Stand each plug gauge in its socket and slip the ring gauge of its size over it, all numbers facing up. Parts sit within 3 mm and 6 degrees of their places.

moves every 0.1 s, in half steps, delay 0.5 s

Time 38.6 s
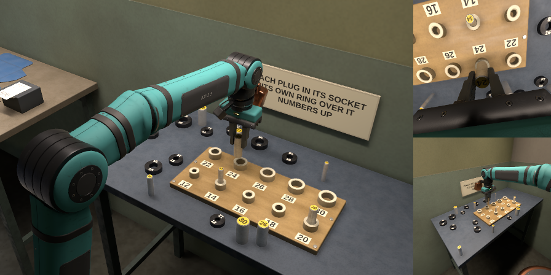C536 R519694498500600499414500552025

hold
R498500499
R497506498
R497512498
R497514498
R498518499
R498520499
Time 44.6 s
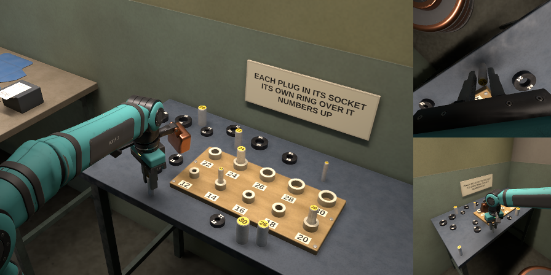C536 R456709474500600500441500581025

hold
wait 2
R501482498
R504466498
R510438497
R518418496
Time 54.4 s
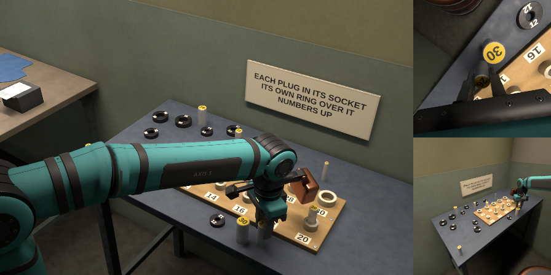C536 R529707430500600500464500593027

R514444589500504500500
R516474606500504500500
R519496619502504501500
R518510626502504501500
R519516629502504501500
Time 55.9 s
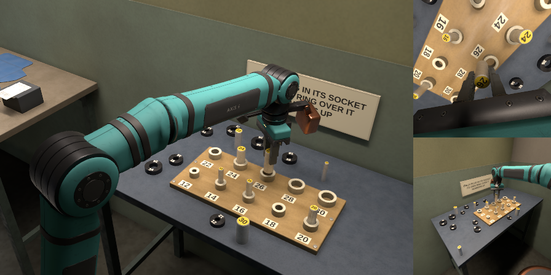C536 R538694484500600500470500595027

R497500500
R497504500
R497510500
R497514500
R498518499
R498522499
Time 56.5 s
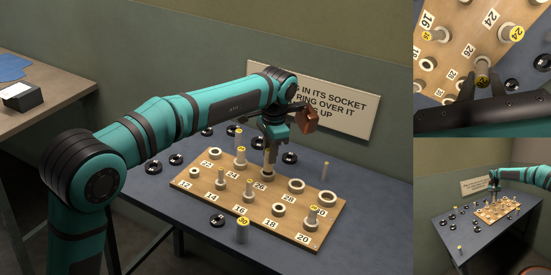C536 R539696487500600500470500596027

R498522499
R497522500
R496516499
R496510499
hold
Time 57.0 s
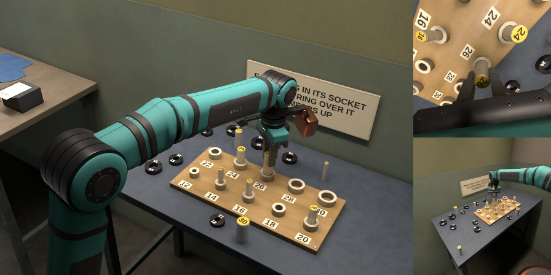C536 R539700487500600500470500596027

R497500500
hold
hold
R497502500502500501514
hold
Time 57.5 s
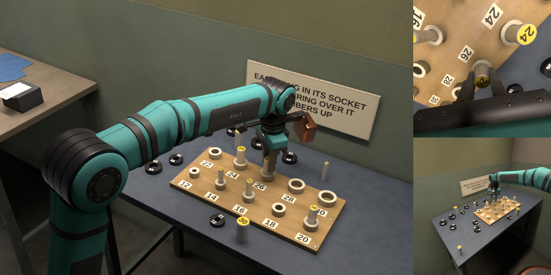C536 R539704487501600500470500596027

R498500499
hold
hold
hold
R498484499
R498468499
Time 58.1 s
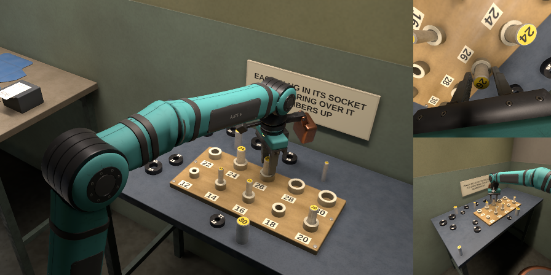C536 R539705487500600500470500596041

R497444500
R496430502500502500500
R490426515500506500500
R484434530500514500500
R474452553500522500500
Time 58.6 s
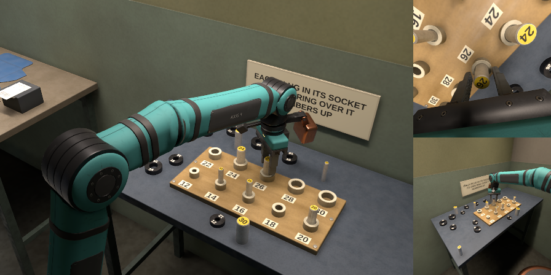C536 R539703487500600500470500596041

R465470574500532500500
R457484591500538500500
R454492601500542500500
R453498603500544500500
R451506604500544500500
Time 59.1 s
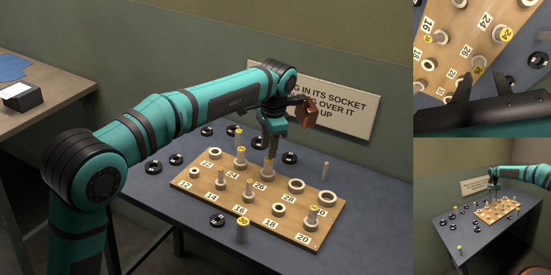C536 R537690491500600500477499597041

R453512603500544500500
R455522600500542500500
R461532586500536500500
R467540571502530501500
R477540546502520501500
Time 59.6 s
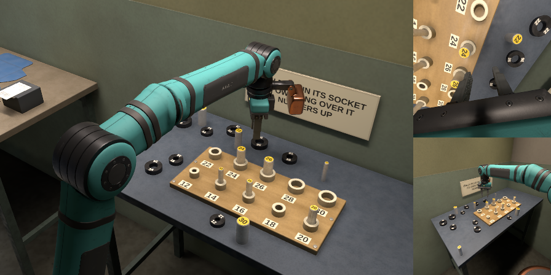C536 R528689512500600500506500600041

R486534525
R494522508
hold
hold
hold
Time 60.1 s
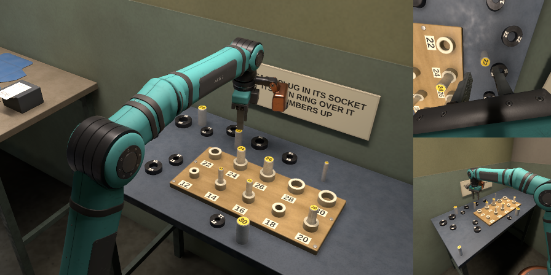C536 R521695529500600500531500595041

hold
hold
hold
hold
R501496498
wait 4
R497512498
R497528495
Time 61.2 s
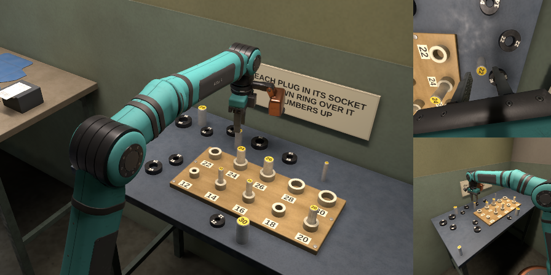C536 R520698530500600500532500595041

R497546495
R498552496500500500495
R498544499
R498528499500500500495
hold
R498502499500500500497
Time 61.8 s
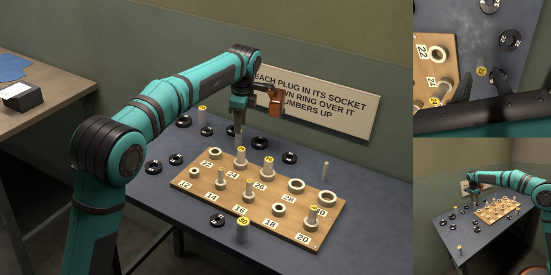C536 R520701530500600500532500595041

hold
R498498499500500500495
hold
R500496497501500498495
hold
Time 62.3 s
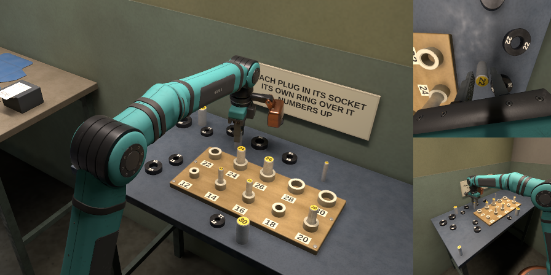C536 R520709530500600500532500595029

hold
R498498499
R498498499500500500495
hold
hold
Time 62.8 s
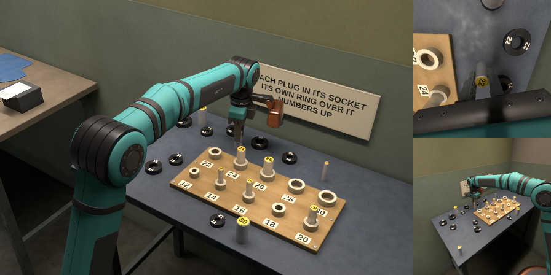C536 R520709530500600500532500595023

R497482498
R495462496
R490430490500498500500
R482408484500496500500
R469396471500490500500
R455400460500486500500
R442428444500482500500
R429462435500480500500
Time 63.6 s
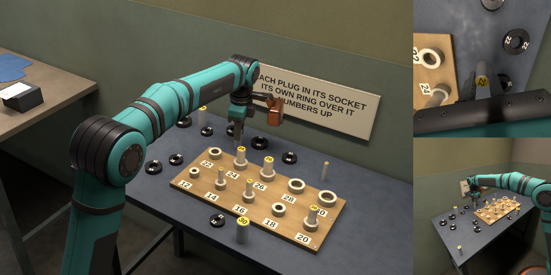C536 R520704529500600500532500595023

R431504433500478500500
R436532439500480500500
R453546456500486500500
R469544471500492500500
R484528485500496500500
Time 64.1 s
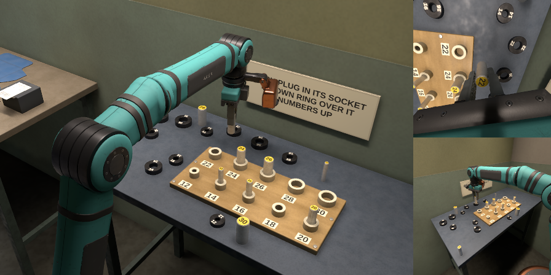C536 R511688521500600500522500597023

hold
hold
hold
R498500499
R498506499
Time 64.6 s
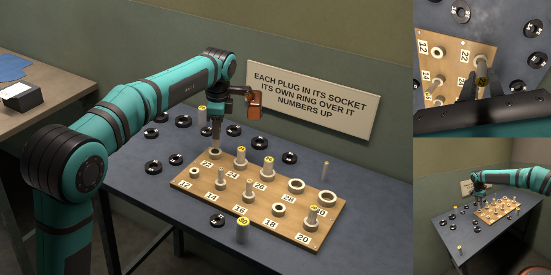C536 R501696512500600500513500599023

R498512499
R498516499
R498518499
R498520499
R498522499
R498522499
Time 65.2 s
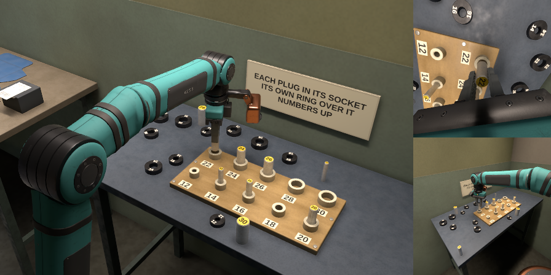C536 R501697512500600500512500599023

R498518499
R498512499
hold
hold
R498502499500500500514
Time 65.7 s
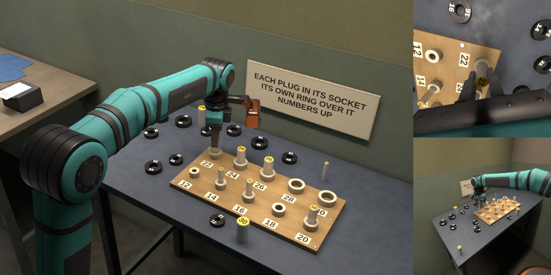C536 R501702512500600500512500599023

hold
hold
hold
hold
hold
R500482497
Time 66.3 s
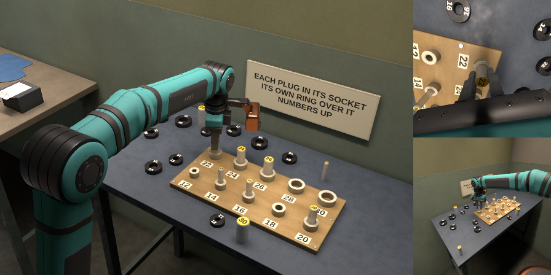C536 R501704512500600500512500599036

R500466497
R498444499
R498430503
R495428519500506500500
R492436537500512500511
R485456567499520502500
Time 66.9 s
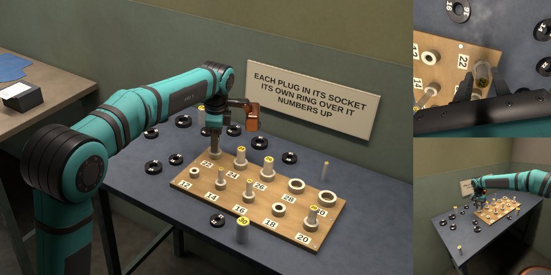C536 R501703512500600500512500599037

R481474592500528500500
R477490611500534500500
R474502621500538500500
R474508624500538500500
R473514626502538501500
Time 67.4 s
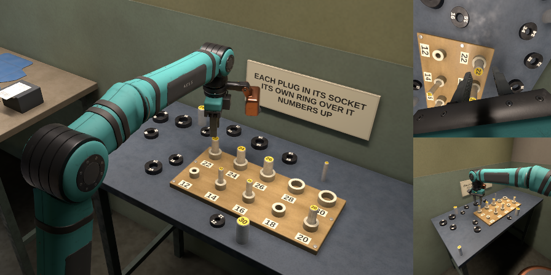C536 R500690517500600500518500598048

R474516624502538501500
R475518620502538501500
R479524605500532500500
R483530583500526500500
R489532553500516500500
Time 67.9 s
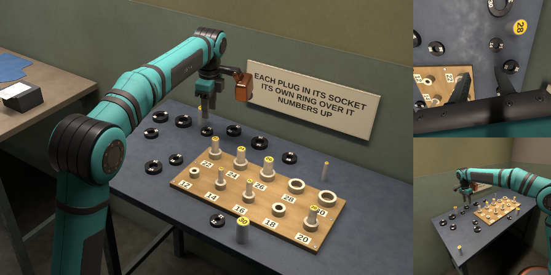C536 R495690542500600500542500591048

R493530528502510501500
R497520510
hold
hold
hold
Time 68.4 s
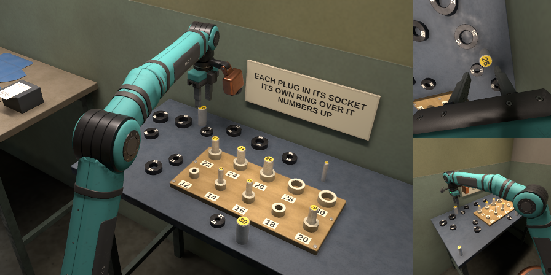C536 R491696563500600499561500579048

hold
hold
hold
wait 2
R500512497
R500528497
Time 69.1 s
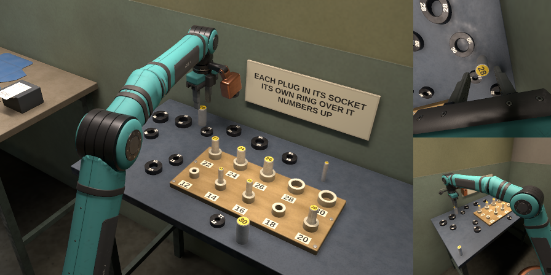C536 R491699565500600500563500578048

R500546497
R500550497500500500495
R500542497
R500526497501500498495
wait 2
R501498498500500500500
R501498498500500500495
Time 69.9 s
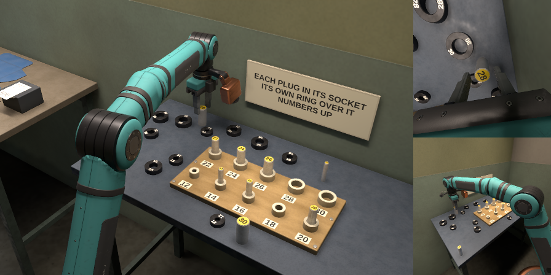C536 R491706565500600500563500578043

hold
R500496497500500500495
hold
R498496499500500500495
hold
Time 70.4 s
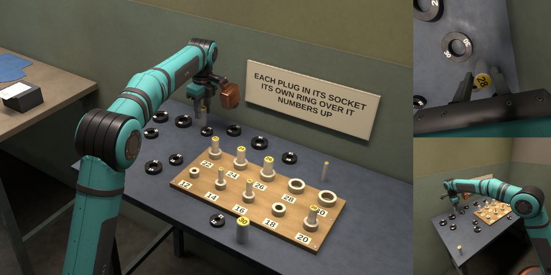C536 R491709565500600500563500578033

hold
R501496498
hold
hold
hold
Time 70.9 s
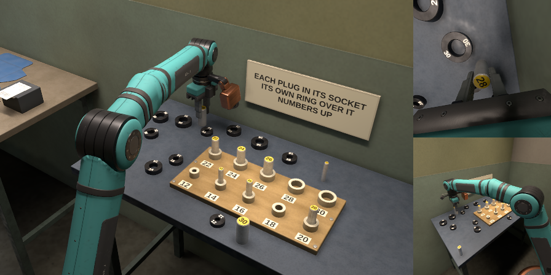C536 R491709565500600500563500578029

R501480496
R503460490
R508428481
R513406467
R522392449500502500500
R531394431
R543414409
R554438395500502500500
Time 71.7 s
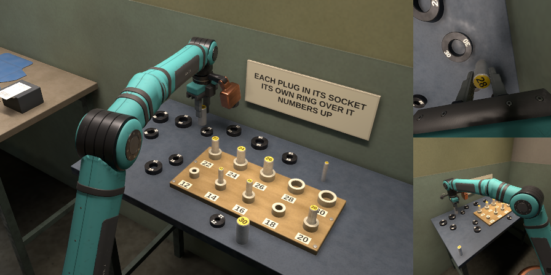C536 R491706564500600500563500578029

R562458381500504500500
R567472375
R573478371500504500500
R577482372500504500500
R580482375500504500500
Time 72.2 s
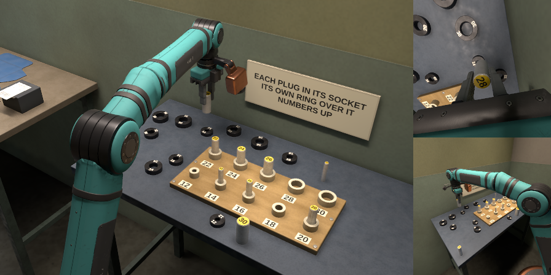C536 R497687552500600500563500577029

R583484377500504500500
R585486378498504499500
R588488381498504499500
R591490383498504499500
R594494386500504500500
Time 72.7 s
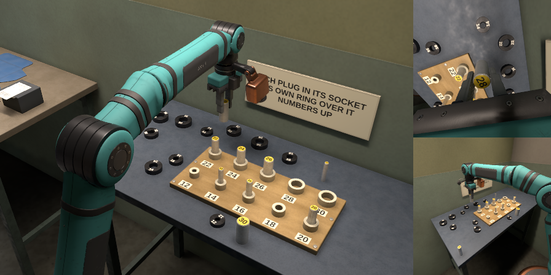C536 R511682526500600500565500576029

R599496390500504500500
R601502394498504499500
R599514402498504499500
R593532410498504499500
R581552426
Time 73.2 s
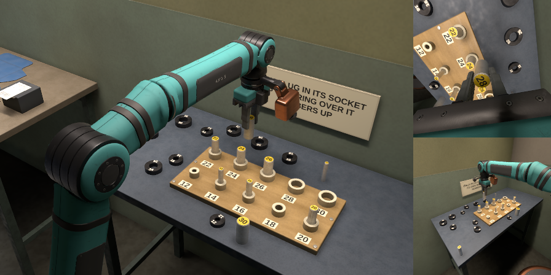C536 R529681502500600500567500574029

R566566442500504497500
R545566462
R528556477
R511532489500500500500
hold
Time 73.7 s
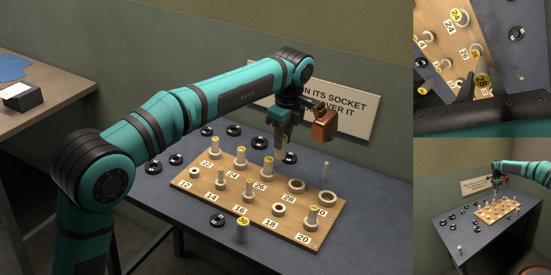C536 R548683483499600500569500572029

R498500499
hold
hold
hold
hold
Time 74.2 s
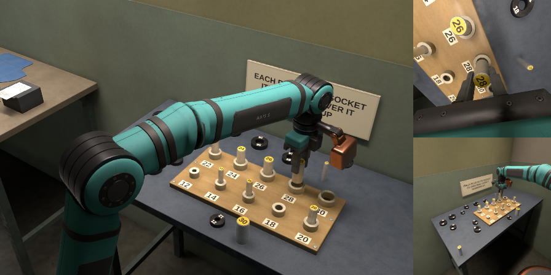C536 R558696474500600500571500571029

R494494501
hold
hold
hold
hold
R498498499500504500500
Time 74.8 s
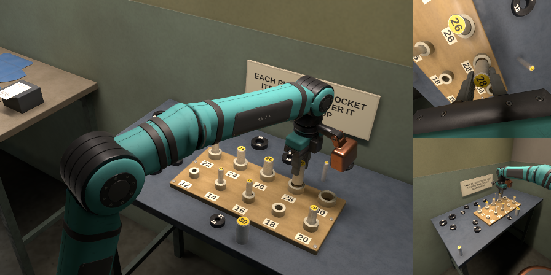C536 R558696474500600500571500571029

R498504499500508500500
R498508499500508500500
R497512500
R497514500
R497518500
R497520500
R497518500
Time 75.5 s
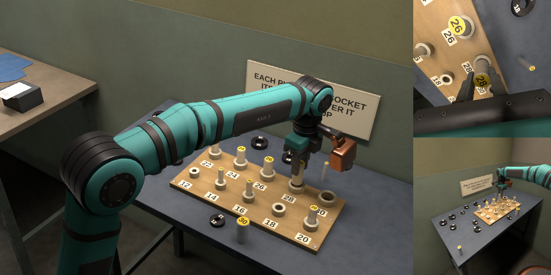C536 R558697474500600500572500569029

R497514500
R497510500
hold
hold
R498502499501502498514
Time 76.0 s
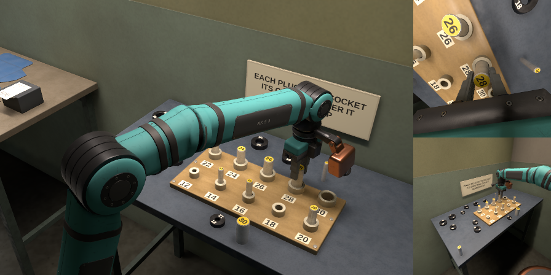C536 R558702475500600500573500568029

hold
hold
R496496499500500500500
R497496500
hold
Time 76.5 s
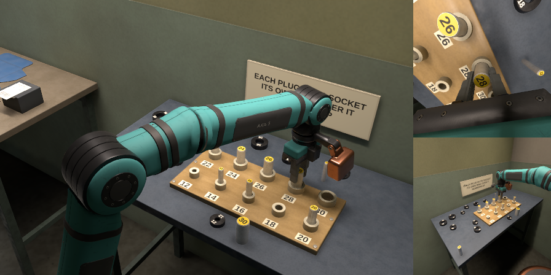C536 R558703475500600500573500568035

R498498499
hold
hold
hold
R497482500
